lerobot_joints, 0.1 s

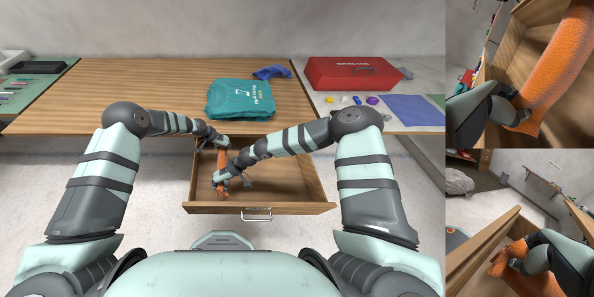R joints 103 19 43 107 8 -17 -83, 350 9 747, -30 1 -96, 3 100 0, 12, tips 13 27 104, 18 52 106, 3 51 105, -10 48 102. L joints 105 2 21 72 -18 -22 -85, 559 2 746, 18 -1 -98, 4 100 0, 12, tips 15 -29 104, 19 -54 105, 3 -53 105, -11 -50 102. Torso joints 648. Base. Head 0 55. Camera 127 0 1370, 57 0 -82, 0 -100 0
{"right_j1.pos": 103.2, "right_j2.pos": 18.6, "right_j3.pos": 42.9, "right_j4.pos": 107.2, "right_j5.pos": 8.2, "right_j6.pos": -16.8, "right_j7.pos": -82.9, "right_grip.pos": 15, "right_thumb_x.pos": 13.3, "right_thumb_y.pos": 26.8, "right_thumb_z.pos": 104.1, "right_index_x.pos": 18.3, "right_index_y.pos": 51.8, "right_index_z.pos": 105.8, "right_middle_x.pos": 3.5, "right_middle_y.pos": 50.8, "right_middle_z.pos": 105.0, "right_ring_x.pos": -10.2, "right_ring_y.pos": 48.3, "right_ring_z.pos": 102.4, "left_j1.pos": 104.6, "left_j2.pos": 1.7, "left_j3.pos": 20.7, "left_j4.pos": 72.1, "left_j5.pos": -17.9, "left_j6.pos": -22.5, "left_j7.pos": -85.2, "left_grip.pos": 14, "left_thumb_x.pos": 14.6, "left_thumb_y.pos": -29.0, "left_thumb_z.pos": 103.6, "left_index_x.pos": 18.9, "left_index_y.pos": -53.7, "left_index_z.pos": 105.2, "left_middle_x.pos": 3.1, "left_middle_y.pos": -52.6, "left_middle_z.pos": 104.7, "left_ring_x.pos": -10.7, "left_ring_y.pos": -49.7, "left_ring_z.pos": 101.7, "t1.pos": 647.7, "forward.pos": 0.0, "left.pos": 0.0, "turn_left.pos": 0.0, "pan.pos": 0.0, "tilt.pos": 55.0}

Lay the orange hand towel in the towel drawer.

{"right_j1.pos": 102.5, "right_j2.pos": 18.3, "right_j3.pos": 42.8, "right_j4.pos": 106.7, "right_j5.pos": 8.0, "right_j6.pos": -16.7, "right_j7.pos": -83.1, "right_grip.pos": 0, "right_thumb_x.pos": 16.0, "right_thumb_y.pos": 55.8, "right_thumb_z.pos": 91.0, "right_index_x.pos": 16.8, "right_index_y.pos": 33.4, "right_index_z.pos": 98.3, "right_middle_x.pos": 3.9, "right_middle_y.pos": 41.8, "right_middle_z.pos": 100.9, "right_ring_x.pos": -9.8, "right_ring_y.pos": 44.0, "right_ring_z.pos": 100.9, "left_j1.pos": 104.0, "left_j2.pos": 1.7, "left_j3.pos": 20.6, "left_j4.pos": 71.7, "left_j5.pos": -18.0, "left_j6.pos": -22.3, "left_j7.pos": -85.4, "left_grip.pos": 0, "left_thumb_x.pos": 16.1, "left_thumb_y.pos": -55.0, "left_thumb_z.pos": 91.4, "left_index_x.pos": 17.1, "left_index_y.pos": -36.1, "left_index_z.pos": 98.2, "left_middle_x.pos": 3.6, "left_middle_y.pos": -45.6, "left_middle_z.pos": 101.8, "left_ring_x.pos": -10.3, "left_ring_y.pos": -46.5, "left_ring_z.pos": 100.3, "t1.pos": 647.6, "forward.pos": 0.1, "left.pos": 0.2, "turn_left.pos": 0.0, "pan.pos": 0.0, "tilt.pos": 54.9}
